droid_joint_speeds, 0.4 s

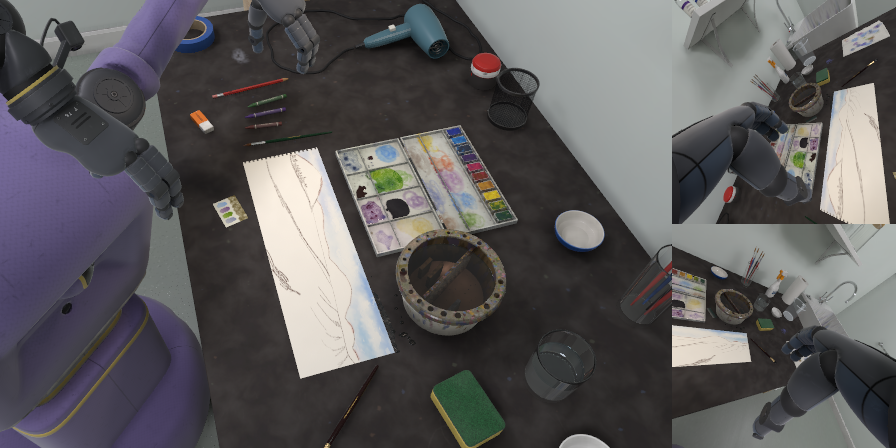R joints 160 -1 -75 89 -77 105 -87, 406 75 342, 0 0 -100, 100 0 0, 83, tips 17 -11 104, 26 92 107, 7 92 107. L joints 72 102 3 122 110 -96 31, 392 412 295, 4 -1 -100, -100 3 -4, 71, tips 17 3 105, 26 -83 107, 7 -83 107. Torso joints 109. Camera 795 -185 826, -27 53 -80, 88 47 1

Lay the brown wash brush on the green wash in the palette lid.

[0.01, 0.00, 0.00, 0.00, 0.00, 0.00, 0.00, 0.00, 0.000, 0.000, 0.000, 0.000, 0.000, 0.000, 0.000, 0.000, 0.000, 0.77, 0.19, -1.17, 0.34, -0.07, 0.90, -0.23, 0.56, 0.000, -0.043, 0.001, 0.000, 0.035, 0.000, 0.000, 0.035, 0.000, -0.002]
